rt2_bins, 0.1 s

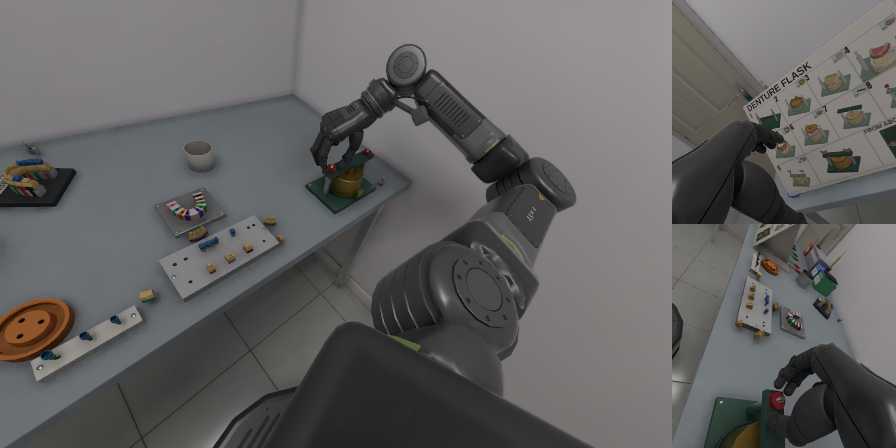R 333 -500 867, 4 0 -100, 61 79 3, 26, tips 14 25 124, 24 66 125, 6 66 125, -10 42 60, -22 40 54. L 397 362 970, 34 0 -94, -94 0 -34, 96, tips 15 12 123, 21 -106 124, 4 -106 125, -13 -107 122, -28 -104 102. Base. Head -60 43. Camera 151 -72 1204, 20 -63 -75, -84 -50 21

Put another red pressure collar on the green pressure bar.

0 129 128 137 128 128 128 184 128 128 128 128 128 128 128 129 128 128 128 129 128 128 129 128 128 128 128 128 128 0 128 128 128 128 128 128 128 128 128 128 128 128 128 128 128 128 128 128 128 128
